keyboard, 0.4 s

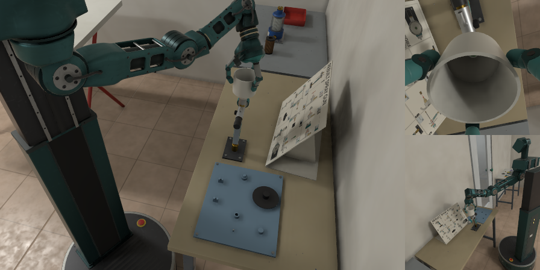R 166 639 924, 0 100 0, -46 0 89, 81, tips 0 -48 152, 43 25 152, -42 24 152. Base. Camera 1735, 1 70 71, 100 -2 0

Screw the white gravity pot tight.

> q16 z5 thumb 0 -8 1 index 9 5 1 middle -8 5 1
